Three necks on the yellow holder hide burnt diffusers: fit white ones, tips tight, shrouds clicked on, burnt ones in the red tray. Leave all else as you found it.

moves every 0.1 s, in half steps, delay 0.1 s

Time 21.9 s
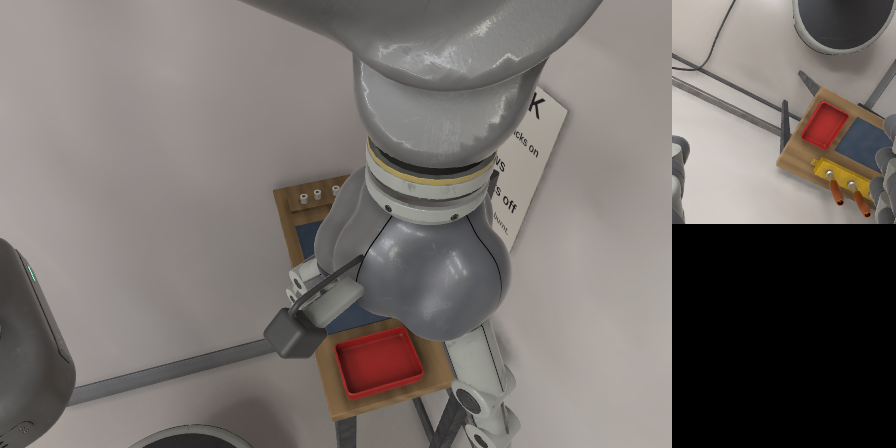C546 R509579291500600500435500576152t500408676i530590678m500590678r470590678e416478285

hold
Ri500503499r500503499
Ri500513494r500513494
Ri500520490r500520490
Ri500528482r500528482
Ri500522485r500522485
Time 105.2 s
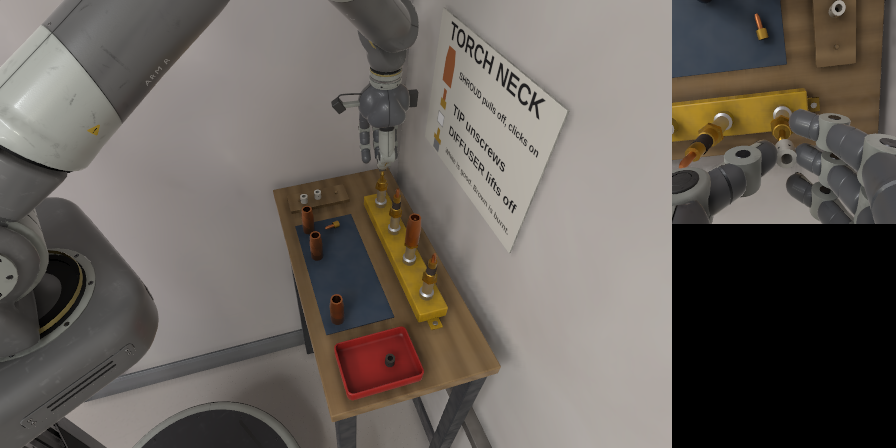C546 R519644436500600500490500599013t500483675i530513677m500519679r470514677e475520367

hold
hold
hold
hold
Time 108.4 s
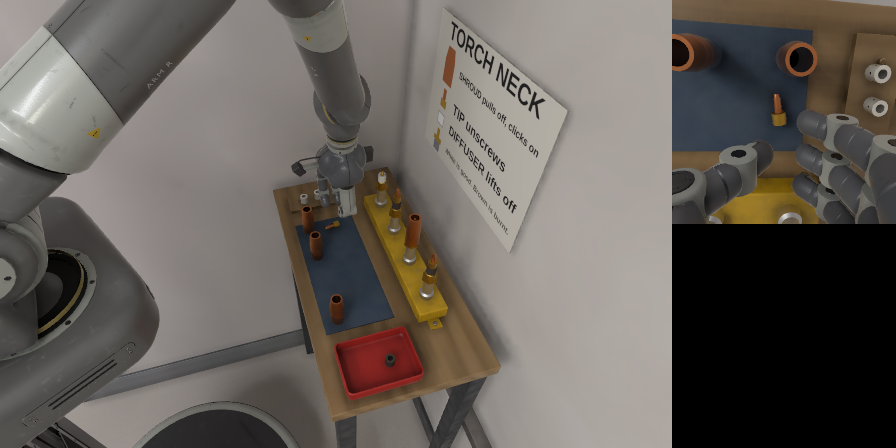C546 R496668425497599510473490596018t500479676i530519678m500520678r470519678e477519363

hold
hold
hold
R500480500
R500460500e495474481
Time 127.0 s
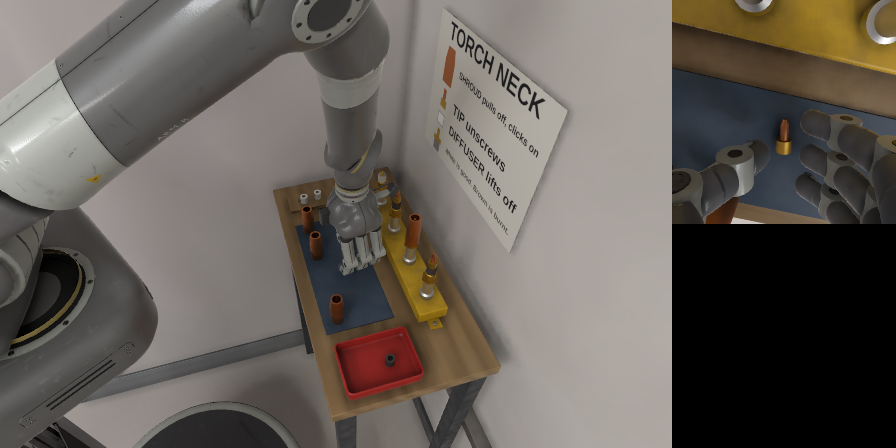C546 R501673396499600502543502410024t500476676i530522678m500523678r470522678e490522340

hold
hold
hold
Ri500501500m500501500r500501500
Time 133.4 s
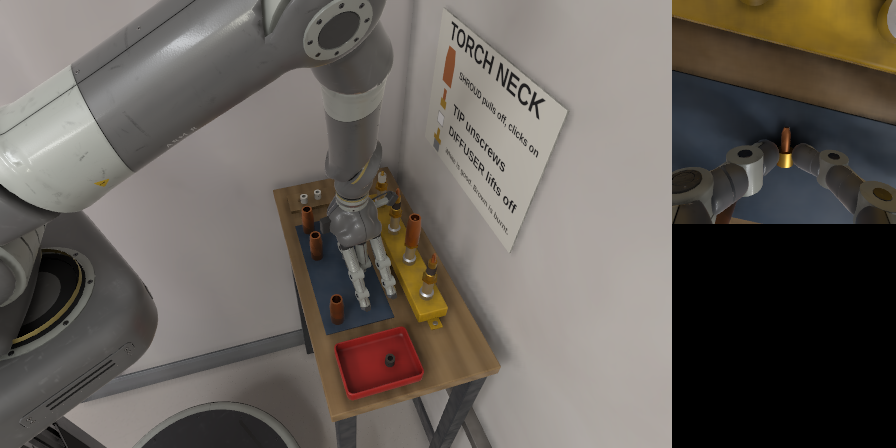C546 R501680396499600503544503410010t500484676i530616664m500517678r470617663e492527342

Rr500492505
Ri500495503r500492505
Ri500498501r500493504
Rr500493504
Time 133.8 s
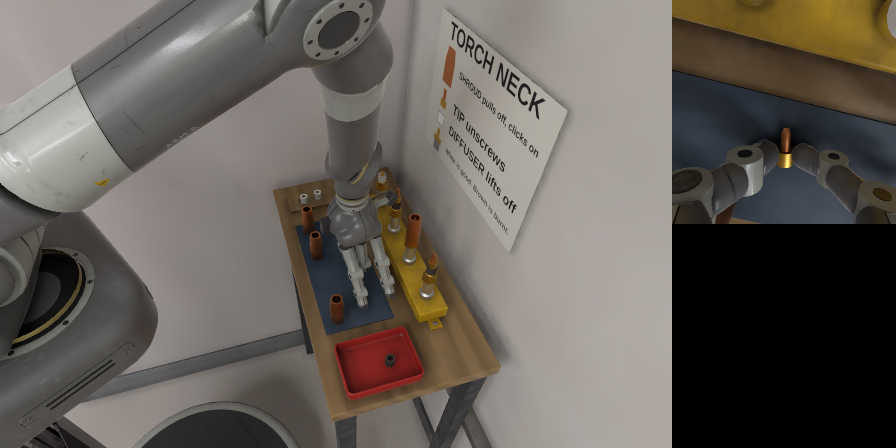C546 R501680396499600503544503410010t500484676i530611668m500517678r470607670e492527342

R500500500
R500496500
R500492500
R500486500
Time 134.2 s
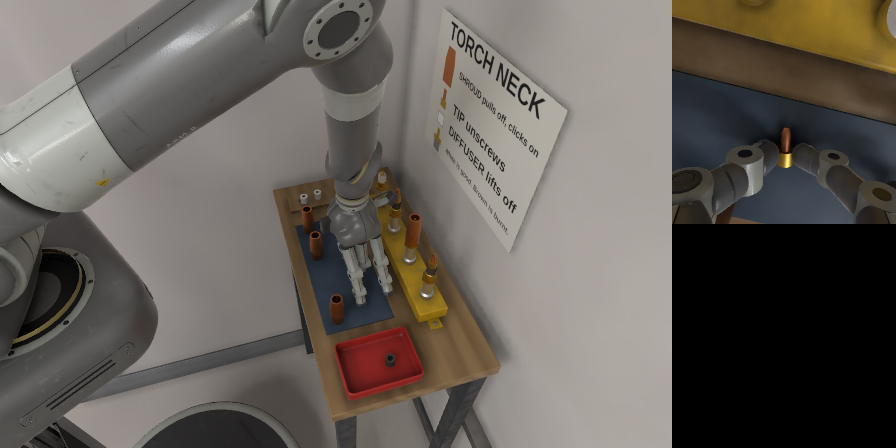C546 R501679396498600503544503410010t500484676i530605672m500517678r470601673e492527342

R500484500
R500484500
R500484500
R500486500
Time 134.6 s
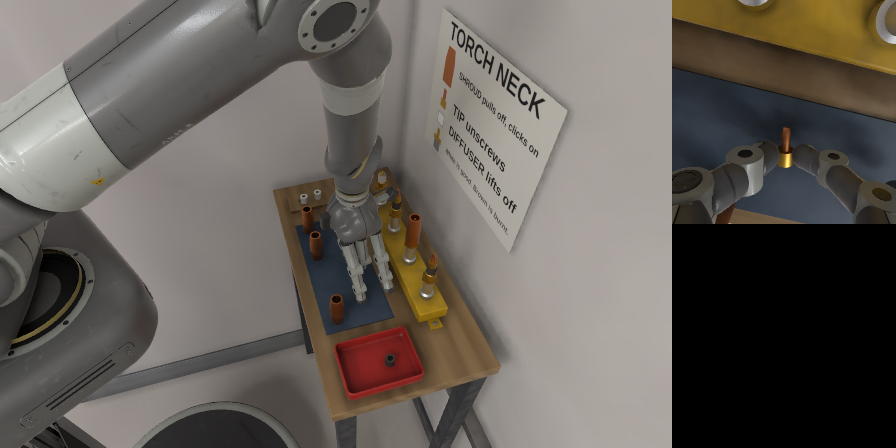C546 R501676395499600503544503410010t500484676i530605672m500517678r470601674e492524340

R500488500
R500492500
hold
hold
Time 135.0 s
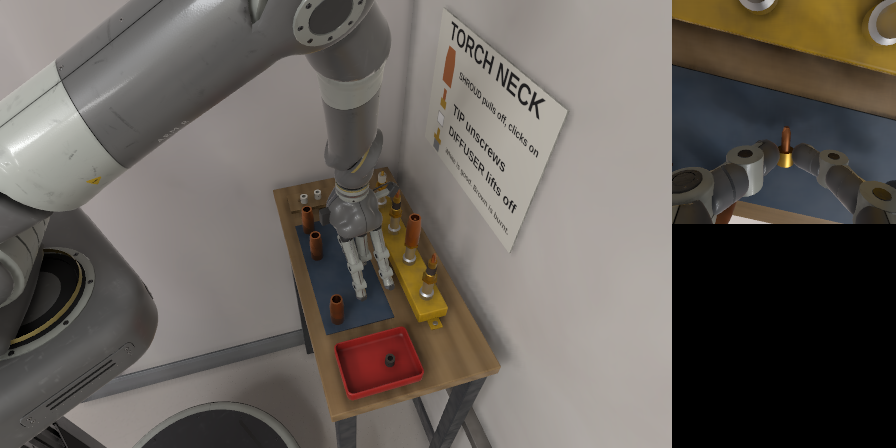C546 R501674395499600503544503410010t500484676i530605672m500517678r470601674e491523339

R500480500
R498458499500502500500
R496436495500506500500
R493426489500512500500m500492497r500499500
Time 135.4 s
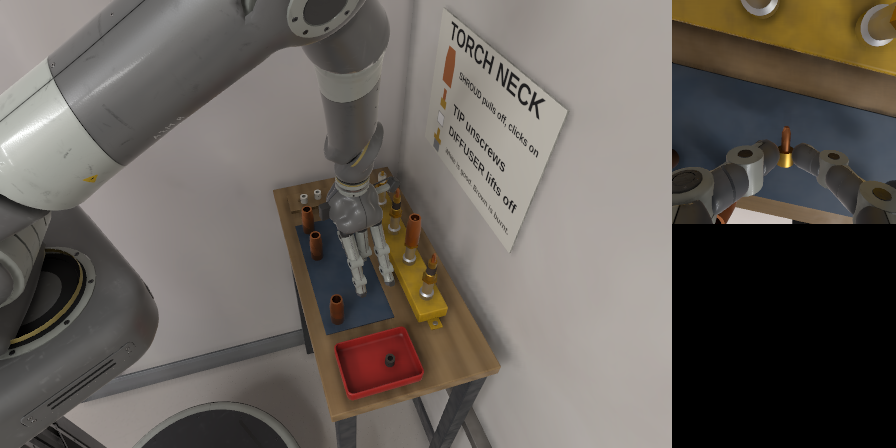C546 R501669395499600503543503410010t500484676i530605672m500517678r470601674e489519337

R477448468499536502500
R461480448497560501500
R454500439497568501500
R453506441497568501500
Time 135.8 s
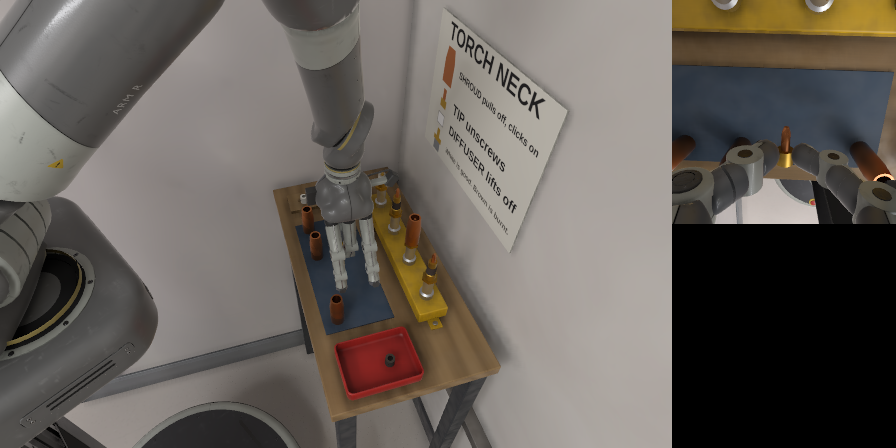C546 R497658390499600503524503403010t500484676i530605672m500517678r470599674e481507334

R458508444496566502500e459470532
R463510452496558502500e466478531
R475520467497536501500e484496528
R487526483498518499500e497508533
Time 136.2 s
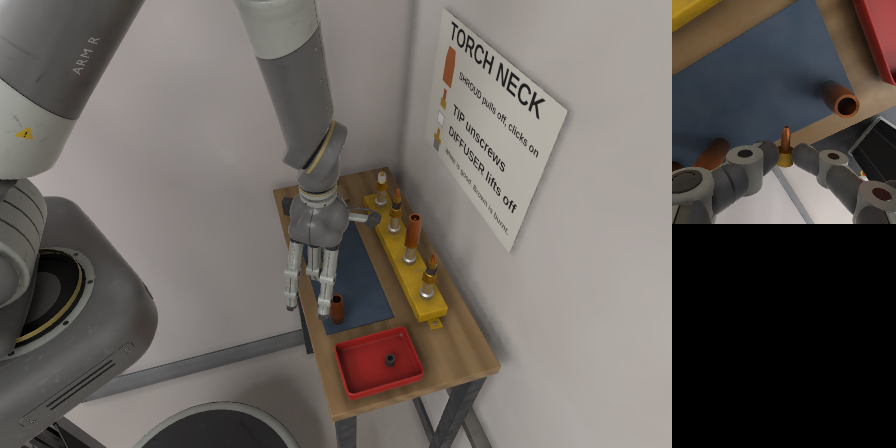C546 R487660376500600501468501405010t500484676i530605672m500517678r470600674e472500340

R496518495495506493500e482504552
R497508498492500486500e457496572
R495504502491500483500e444494579
R496502502493500484500
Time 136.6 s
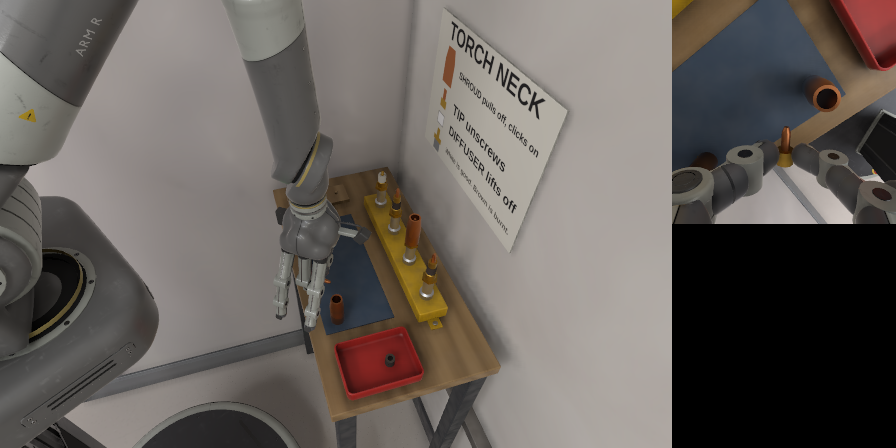C546 R485664374505600498461500408010t500484676i530605672m500517678r470600674e468500351

R499502502494498485500e442500570
R500502500494500487500
R499500502494500487500
R497502501494500487500
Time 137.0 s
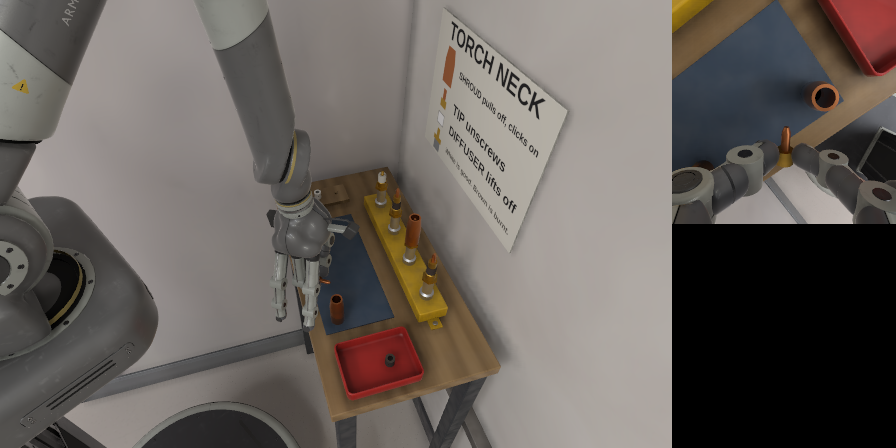C546 R485665374515599494460500408010t500484676i530605672m500517678r470600674e456500365

R496502502494500487500
R497502501494500485500
R499502502494500485500
R499502502493500484500e400540572
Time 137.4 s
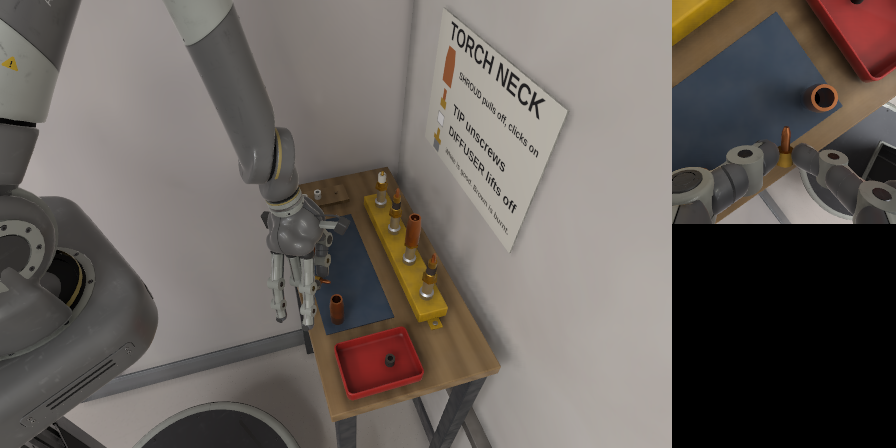C546 R485665374524597490460500408010t500484676i530605672m500517678r470600674e439504381

R499502502493500484500
R499502502494498487500
R499502502494500487500
R500502500494500485500
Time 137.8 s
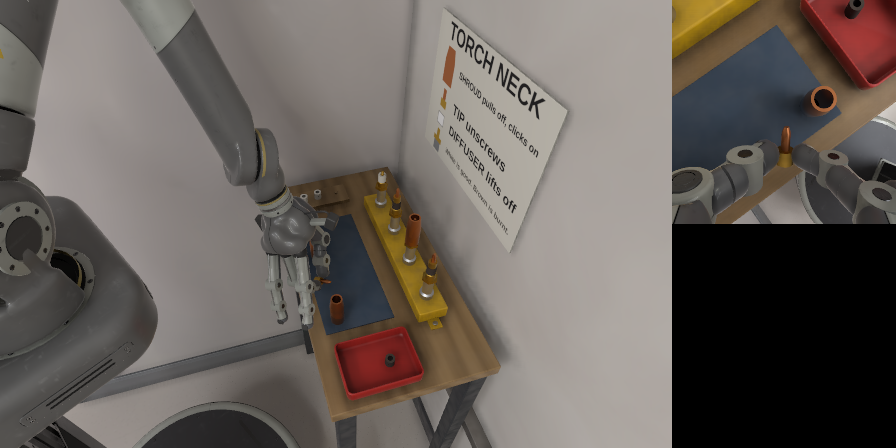C546 R485666374534593486461500408010t500484676i530605672m500517678r470600674e420512394

R500504500494500485500
R497506501491500479500
R497508501487500470500
R495508502484500463500
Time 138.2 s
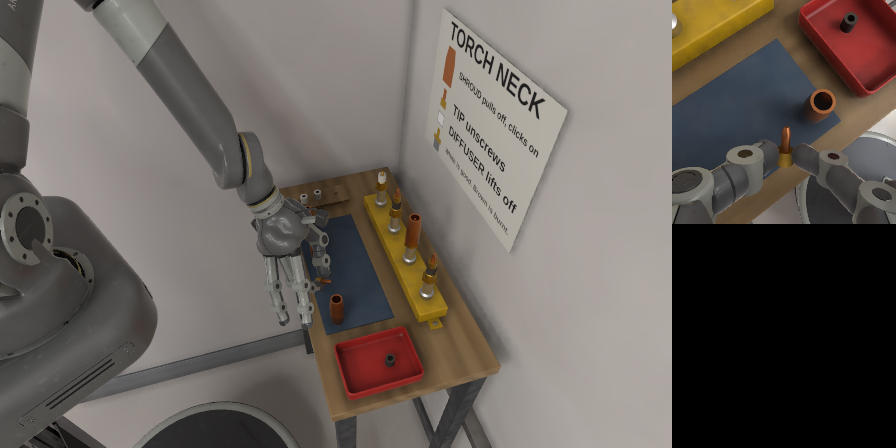C546 R485667374545588481461500408010t500484676i530605672m500517678r470600674e403522401

R494512503482500458500
R495516502479500451500
R496518502478500449500e414616502
R496520500478500449500e436620498
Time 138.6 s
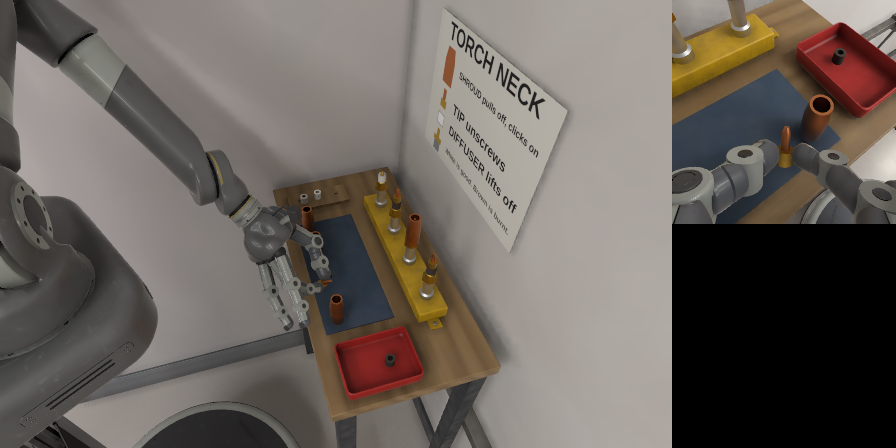C546 R485669375569567471460501408010t500484676i530605672m500517678r470600674e377544405

R497520498480500454500e465606501
R497520498482500460500e498582508
R498518499486500469500e513570510
R500518500487500474500
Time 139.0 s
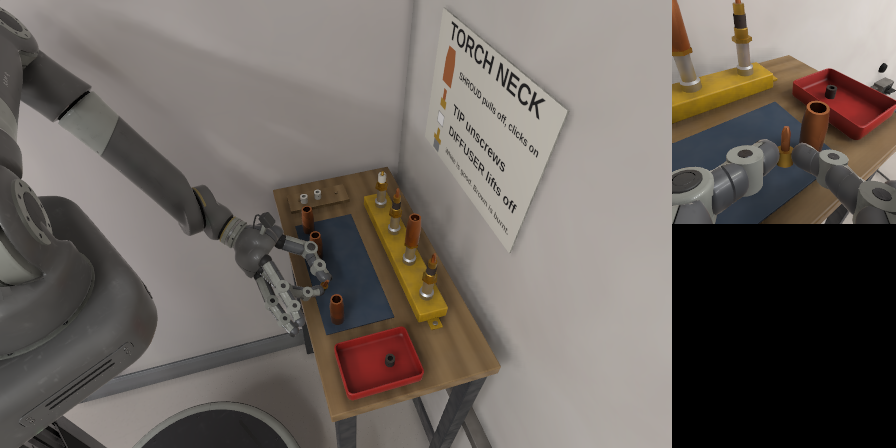C546 R484671375585538464461501408010t500484676i530605672m500517678r470600674e370566406

R500518500489500475500e521558507
R498520499490500476500e534556510
R502528501494500483500e530546508
R501532498e533538507
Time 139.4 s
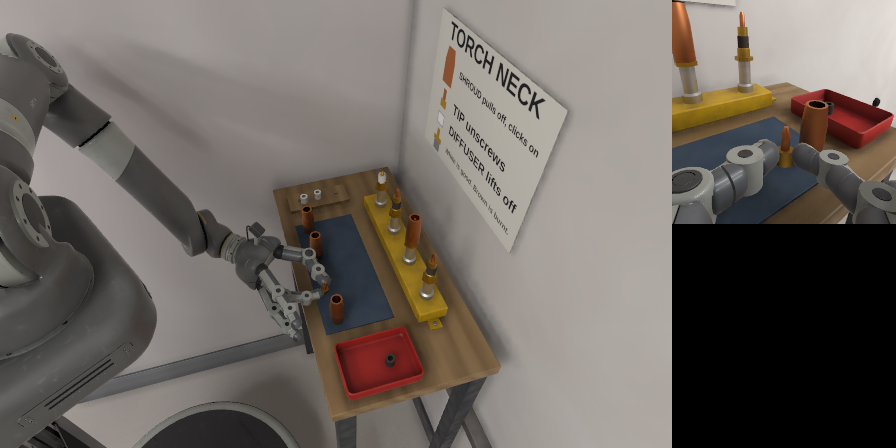C546 R484675375591514461460500408010t500484676i530605672m500517678r470600674e374579407

R499522497499498497500e522518506
R500508500
R500502500500500500500
hold
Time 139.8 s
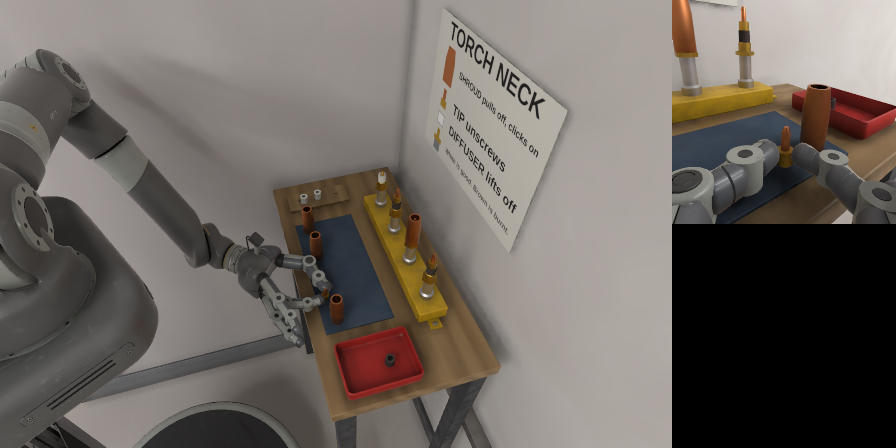C546 R484680375592509461461501408010t500484676i530605672m500517678r470600674e379584408

hold
R502502501
R502508501
R500510500
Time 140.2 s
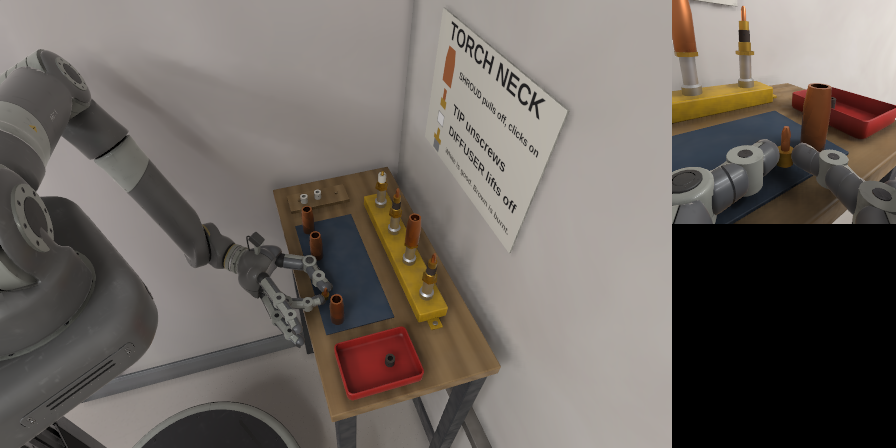C546 R484680375592509461461501408010t500484676i530605672m500517678r470600674e379584408

R500510500
R500506500
hold
hold
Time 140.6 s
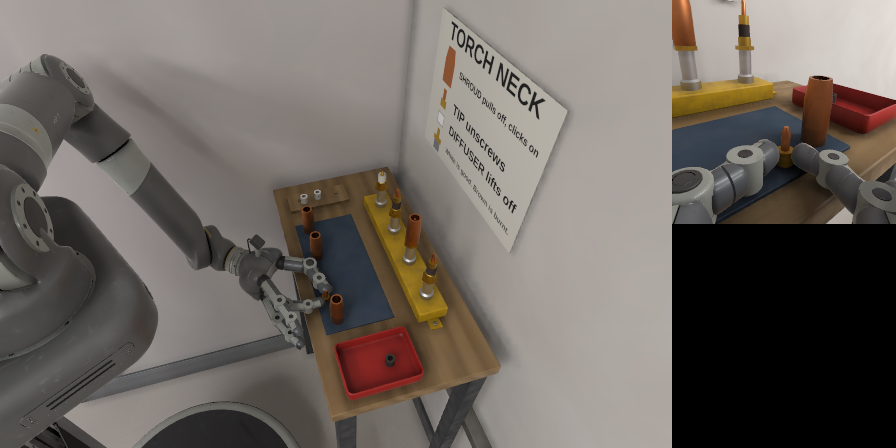C546 R484682375592509461461500408010t500484676i530605672m500517678r470600674e379586408

R500500500500498500500t500503499i500504498m500495499
Rt500501500i500501500m500499500
Rt500499500m500501500
Rt500497500m500502500
Rt500496500i500499501m500504500
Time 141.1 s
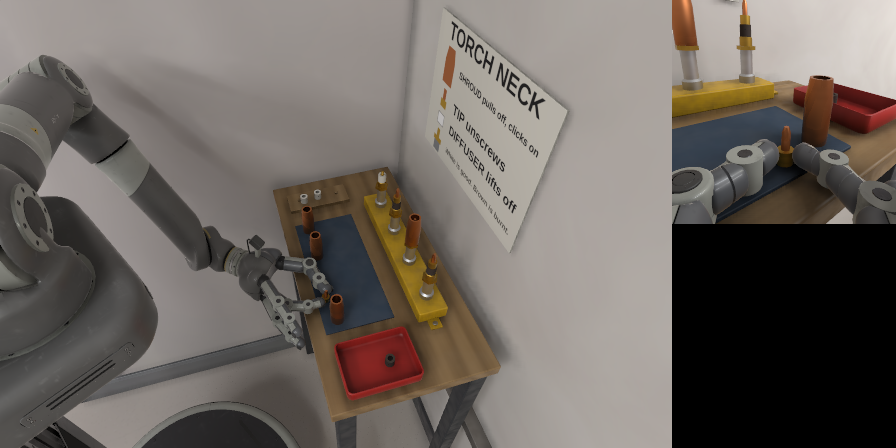C546 R484682375592509462462500408011t500483676i530607671m500518678r470600674e379586408

Rt500492500i500504498m500506500r500505498
R501500498500502500500i500509494m500505500r500513492
R500498500m500502500r500516490
R500488500i500512491r500516489
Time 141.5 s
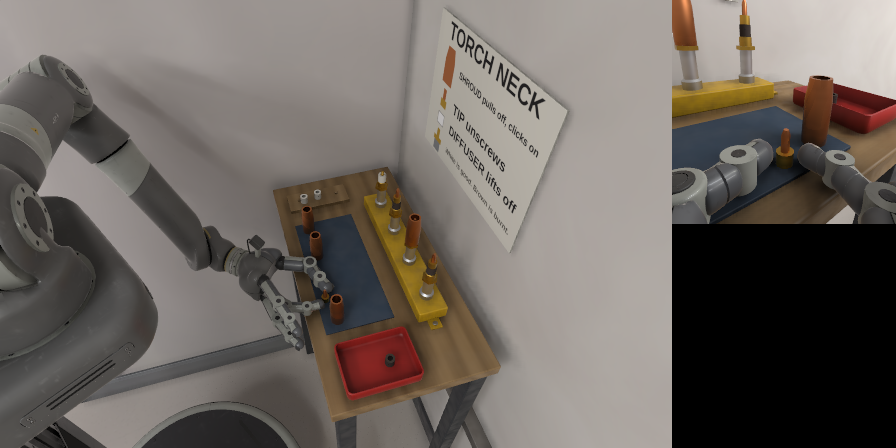C546 R484682375592509461461500408022t500477676i530608670m500523678r470604672e379586408

R500472500i500508494r500512492
R500452500r500509493
R500440500502500504500i500505495
R502438501506500517500i500505495r500503497
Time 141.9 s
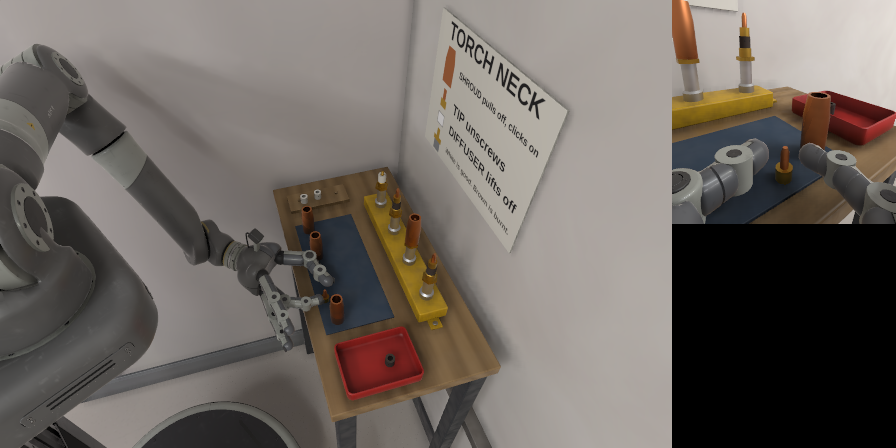C546 R484676375592509461461500408025t500475676i530618663m500523678r470622660e378580409

R501440503511500529500e498376496
R501442503515500534500i500508493
R499448502516500537500
R502454501515502538500i500505496
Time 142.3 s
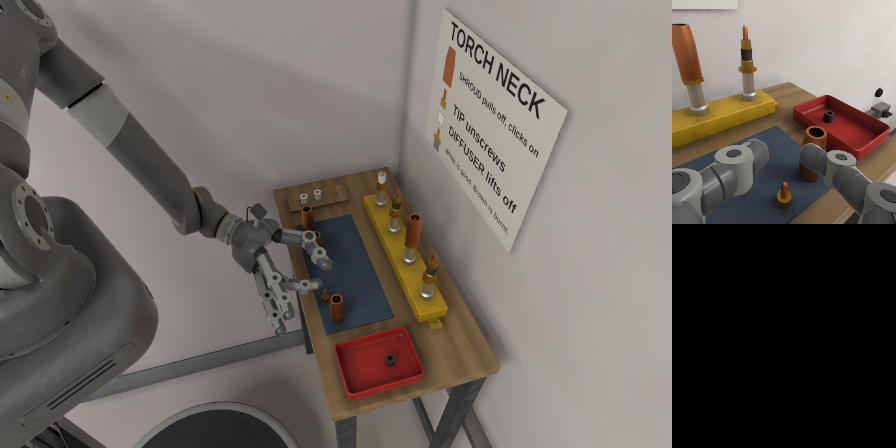C546 R484663376588530463461501408025t500475676i530619662m500523678r470624657e378555408

R503456502515502538500i500502498
R502458501516500537500
R500460500517500535500
R502462501514500536500
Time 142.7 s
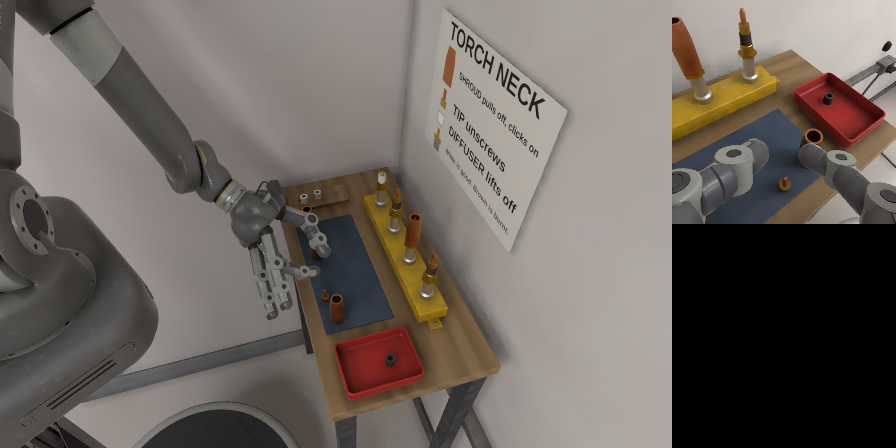C546 R484654376575558468461500408025t500475676i530624657m500523678r470624657e390524400

R504462500514500533500
R504466500514500531500
R502468501513500530500
R502468501513502530500
